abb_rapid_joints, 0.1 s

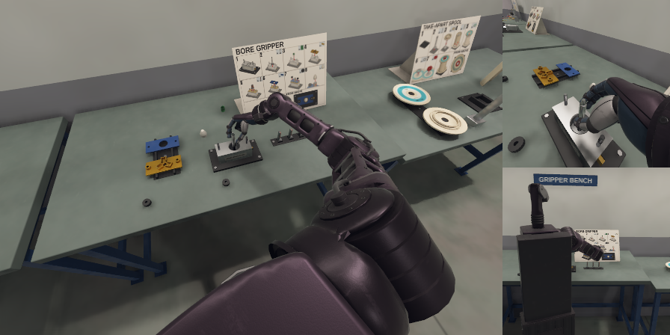R joints 27 52 -23 79 93 -56 -6, 526 -279 107, -7 55 -83, 98 18 4, 24, tips 13 21 105, 20 57 105, 6 58 106, -9 34 55, -18 33 50. Torso joints 759. Base. Camera 108 -46 618, 45 -33 -83, -60 -80 0
MoveAbsJ [26.7,52.2,-23.2,78.7,93.1,-55.8,-6.5], vmax, fine, tool0;
g_MoveTo 24.3;
Set_thumb [13.0,20.6,104.7];
Set_index [20.1,56.9,105.0];
Set_middle [5.6,58.1,105.7];
Set_ring [-8.6,34.0,54.9];
Set_little [-17.7,32.6,49.5];
Set_torso [759.3];
Set_base [0.0,0.0,0.0];

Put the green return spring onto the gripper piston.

MoveAbsJ [27.6,52.6,-22.8,77.7,93.9,-57.0,-7.2], vmax, fine, tool0;
g_MoveTo 24.6;
Set_thumb [13.2,20.8,103.8];
Set_index [20.2,56.8,105.0];
Set_middle [5.5,58.0,105.7];
Set_ring [-8.6,34.1,55.1];
Set_little [-17.3,32.7,49.6];
